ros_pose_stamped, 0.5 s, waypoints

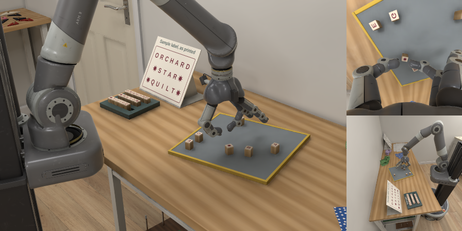R 527 -34 78, 4 1 -100, 98 22 4, 21, tips 0 -23 158, 30 118 163, 0 21 160, -30 124 157. Base. Camera 45 -1201 748, 24 87 -44, 95 -30 -5
pose: {position: {x: 0.5270, y: -0.0336, z: 0.0784}, orientation: {x: 0.625, y: 0.781, z: 0.016, w: 0.011}}
gripper: {position: 0.0205}
thumb: {thumb_x: 0.0000, thumb_y: -0.0230, thumb_z: 0.1576}
index: {index_x: 0.0303, index_y: 0.1183, index_z: 0.1626}
middle: {middle_x: 0.0000, middle_y: 0.0208, middle_z: 0.1598}
ring: {ring_x: -0.0303, ring_y: 0.1243, ring_z: 0.1570}
base: {forward: 0.0000, left: 0.0000, turn_left: 0.000}

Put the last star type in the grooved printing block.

pose: {position: {x: 0.5373, y: -0.0519, z: 0.0691}, orientation: {x: 0.682, y: 0.731, z: 0.015, w: 0.017}}
gripper: {position: 0.0207}
thumb: {thumb_x: 0.0000, thumb_y: -0.0235, thumb_z: 0.1583}
index: {index_x: 0.0303, index_y: 0.1223, index_z: 0.1588}
middle: {middle_x: 0.0000, middle_y: 0.0201, middle_z: 0.1606}
ring: {ring_x: -0.0303, ring_y: 0.1239, ring_z: 0.1576}
base: {forward: 0.0007, left: 0.0001, turn_left: 0.000}
